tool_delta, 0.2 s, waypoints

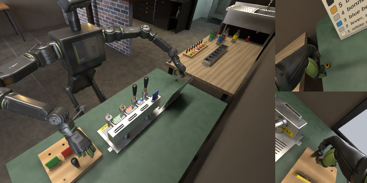R -219 673 293, 1 100 1, 79 0 -61, 31, tips 15 23 124, 24 70 125, 6 69 125, -10 40 66, -21 39 59. L 392 739 989, 0 100 -1, -85 0 53, 19, tips 17 -23 106, 17 -70 108, 6 -43 74, -10 -40 66, -22 -39 60. Base. Camera 1590, 2 69 73, 100 -3 0

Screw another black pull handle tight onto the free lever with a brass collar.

R500500501500500500493t500502500i500496500m500495500r500500499l500500499 L500500500500500500501t500500500i500500500m500500500r500500500l500500499 B500500500
